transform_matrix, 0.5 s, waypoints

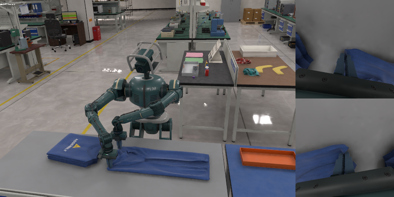R 561 -160 816, -1 0 -100, -1 -100 0, 4. L 351 -157 818, 1 0 -100, 0 100 0, 5. Base. Camera 1802 371 1875, -89 -19 -41, -19 98 -4
right matrix: 1.000 -0.006 -0.010 0.561 -0.006 -1.000 0.000 -0.160 -0.010 0.000 -1.000 0.816; gripper: 0.004
left matrix: -1.000 -0.001 0.009 0.351 -0.001 1.000 -0.001 -0.157 -0.009 -0.001 -1.000 0.818; gripper: 0.005
base: 0.000 0.000 0.000

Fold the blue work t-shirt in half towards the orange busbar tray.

right matrix: 1.000 -0.006 0.011 0.561 -0.006 -1.000 0.007 -0.150 0.011 -0.007 -1.000 0.836; gripper: 0.006
left matrix: -1.000 -0.003 0.007 0.353 -0.003 1.000 0.008 -0.148 -0.007 0.008 -1.000 0.838; gripper: 0.006
